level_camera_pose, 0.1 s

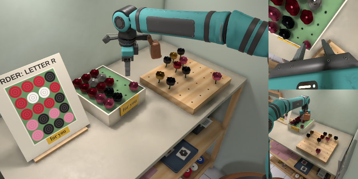R -26 569 847, 0 100 0, -6 0 100, 56. Camera 1515, 0 63 78, 100 -1 0
R494642462500600500494500600056

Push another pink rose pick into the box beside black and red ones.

R510642464501600500495500600056
